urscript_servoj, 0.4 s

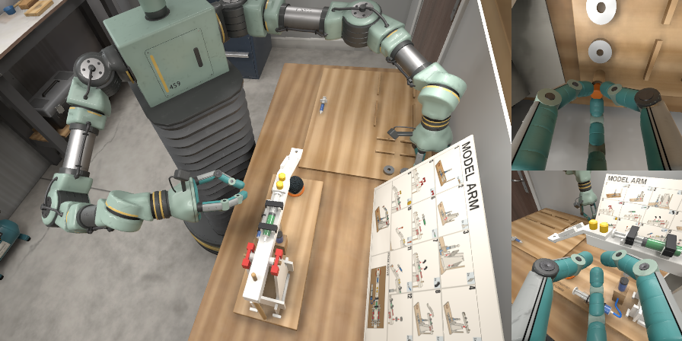R joints 52 42 -40 107 -91 56 -108, 538 -60 237, 27 94 -22, 80 -35 -49, 12, tips 0 -14 147, 12 7 147, -12 7 147. L joints 93 42 -107 51 -105 83 148, 652 438 59, 17 1 -98, -95 28 -16, 11, tips 0 13 146, 11 -6 146, -12 -7 146. Torso joints 360. Base. Camera 896 -140 799, -56 20 -81, 50 85 -13
servoj([0.9002, 0.7356, -0.6931, 1.8700, -1.5846, 0.9722, -1.8844]) # right
rq_move(233) # right
set_thumb([0.000, -0.014, 0.147]) # right
set_index([0.012, 0.007, 0.147]) # right
set_middle([-0.012, 0.007, 0.147]) # right
servoj([1.6199, 0.7373, -1.8663, 0.8901, -1.8250, 1.4402, 2.5853]) # left
rq_move(236) # left
set_thumb([0.000, 0.013, 0.146]) # left
set_index([0.011, -0.006, 0.146]) # left
set_middle([-0.012, -0.007, 0.146]) # left
set_torso([0.360])
set_base([0.000, 0.000, 0.0000])

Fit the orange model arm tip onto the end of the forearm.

servoj([0.8870, 0.7284, -0.7126, 1.8976, -1.6350, 0.9362, -1.8993]) # right
rq_move(251) # right
set_thumb([0.000, -0.009, 0.147]) # right
set_index([0.007, 0.004, 0.147]) # right
set_middle([-0.007, 0.004, 0.147]) # right
servoj([1.6272, 0.7395, -1.8679, 0.8966, -1.8270, 1.4459, 2.5869]) # left
rq_move(255) # left
set_thumb([0.000, 0.006, 0.142]) # left
set_index([0.001, -0.001, 0.141]) # left
set_middle([-0.001, -0.001, 0.141]) # left
set_base([0.000, 0.000, -0.0001])
